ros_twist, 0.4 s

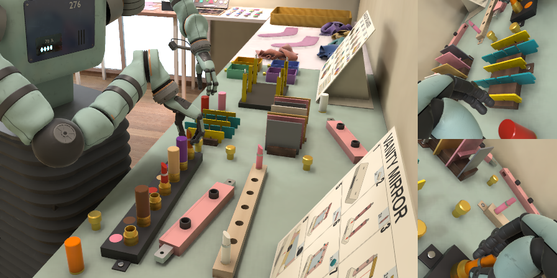R 358 133 71, 0 0 -100, 96 29 0, 7, tips 12 27 104, 20 46 105, 6 49 105. L 207 432 87, 0 0 -100, -90 43 0, 49, tips 13 -8 104, 20 -70 106, 5 -70 105. Base. Camera 889 -613 513, -48 76 -43, 84 54 1

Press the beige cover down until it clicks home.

right_twist: {linear: {x: 0.000, y: -0.001, z: -0.028}, angular: {x: 0.00, y: 0.00, z: 0.00}}
right_gripper: {position: 0.000}
right_thumb: {thumb_x: 0.000, thumb_y: 0.000, thumb_z: 0.000}
right_index: {index_x: 0.000, index_y: 0.000, index_z: 0.000}
right_middle: {middle_x: 0.000, middle_y: 0.000, middle_z: 0.000}
left_twist: {linear: {x: 0.000, y: 0.000, z: 0.000}, angular: {x: 0.00, y: 0.00, z: 0.00}}
left_gripper: {position: 0.049}
left_thumb: {thumb_x: 0.000, thumb_y: 0.000, thumb_z: 0.000}
left_index: {index_x: 0.000, index_y: 0.000, index_z: 0.000}
left_middle: {middle_x: 0.000, middle_y: 0.000, middle_z: 0.000}
cmd_vel: {linear: {x: 0.000, y: 0.000}, angular: {z: 0.000}}
